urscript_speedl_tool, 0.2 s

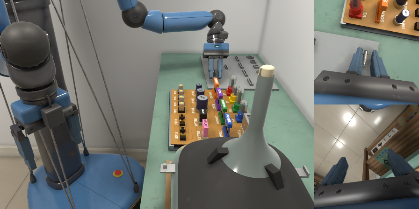R -221 360 438, 0 100 0, 66 0 75, 94. L 219 432 955, -4 81 -58, -100 0 6, 23. Base. Camera 1221, -1 51 86, 100 2 0

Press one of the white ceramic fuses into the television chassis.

speedl(in_tool([0.000, 0.000, 0.000, 0.00, 0.00, 0.00]), a=5) # right
rq_move(0) # right
speedl(in_tool([-0.007, 0.000, 0.013, 0.00, 0.00, 0.00]), a=5) # left
rq_move(194) # left
set_base([0.000, 0.000, 0.00])
